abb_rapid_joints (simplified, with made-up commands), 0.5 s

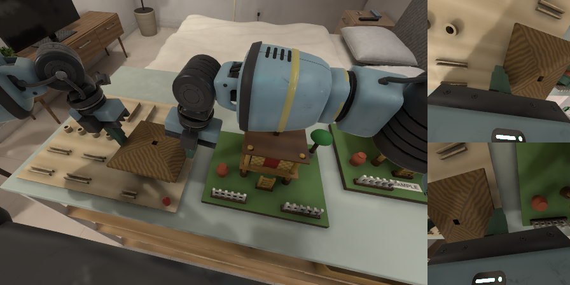R joints 121 -2 -95 84 94 -76 86, 455 128 78, 0 17 -99, -1 -99 -17, 0. L joints 114 68 -86 114 -85 82 -135, 456 314 79, 1 -18 -98, -1 -98 18, 0. Torso joints 384. Base. Head 11 51. Camera 197 15 460, 61 13 -78, 20 -98 0
T_ROB_R: MoveAbsJ [121.1,-1.9,-94.9,83.7,93.6,-75.5,85.8], v10, fine, tool0;
T_ROB_R: g_MoveTo 0.0;
T_ROB_L: MoveAbsJ [114.1,68.4,-86.5,114.1,-84.8,82.3,-135.1], v10, fine, tool0;
T_ROB_L: g_MoveTo 0.0;
Set_torso [383.9];
Set_base [0.0,0.0,0.0];
Set_head [11.5,51.1];

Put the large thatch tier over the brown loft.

T_ROB_R: MoveAbsJ [126.2,4.5,-90.8,88.5,98.7,-78.8,84.2], v150, fine, tool0;
T_ROB_R: g_MoveTo 0.1;
T_ROB_L: MoveAbsJ [119.3,61.9,-82.5,113.8,-79.8,88.0,-128.3], v150, fine, tool0;
T_ROB_L: g_MoveTo 0.2;
Set_base [-0.1,0.2,0.0];
